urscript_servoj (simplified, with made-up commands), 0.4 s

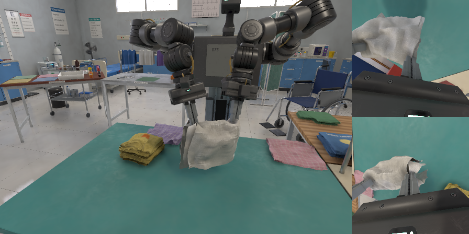R joints 105 18 -102 75 -68 17 127, 648 -112 1022, 15 28 -95, 42 -89 -19, 2. L joints 115 4 -113 93 -61 4 20, 592 20 1021, 34 -10 -93, -30 93 -21, 2. Torso joints 718. Base. Camera 1242 -55 1277, -91 -18 -37, -19 98 0
right: servoj([1.8336, 0.3208, -1.7741, 1.3037, -1.1925, 0.2949, 2.2101])
right: rq_move(250)
left: servoj([2.0157, 0.0761, -1.9798, 1.6277, -1.0658, 0.0738, 0.3497])
left: rq_move(251)
set_torso([0.718])
set_base([0.000, 0.000, 0.0000])

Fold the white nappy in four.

right: servoj([1.7813, 0.4033, -1.7140, 1.4259, -1.1325, 0.0417, 2.4871])
right: rq_move(249)
left: servoj([1.9570, 0.1069, -2.0449, 1.4540, -0.8769, 0.0695, -0.1069])
left: rq_move(255)
set_base([0.000, 0.000, -0.0003])
